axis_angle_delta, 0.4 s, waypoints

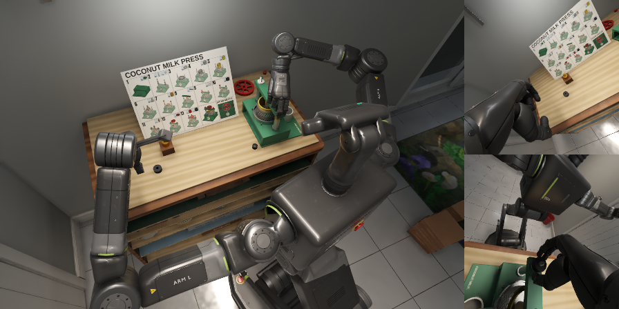R 377 -166 211, 0 1 -100, -81 59 1, 35, tips 15 22 124, 24 71 125, 6 72 126, -10 40 66, -21 39 59. L 373 369 320, -1 0 -100, -98 18 1, 21, tips 17 -22 107, 17 -72 108, 6 -43 74, -10 -40 66, -22 -39 60. Base. Camera -113 398 977, 45 -32 -83, -57 -82 1

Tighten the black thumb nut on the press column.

right position: 0.1 0.1 0.0; rotation: -0.02 0.00 1.00 33.5; gripper: 3.5; index: 0.0 0.0 0.0; middle: 0.0 0.0 0.0; ring: 0.0 0.0 0.0; little: 0.0 0.0 0.0
left position: 0.0 0.1 -0.1; gripper: 2.1; thumb: 0.0 0.0 0.0; index: 0.0 0.0 0.0; middle: 0.0 0.0 0.0; ring: 0.0 0.0 0.0; little: 0.0 0.0 0.0
base: 0.0 -0.1 0.0
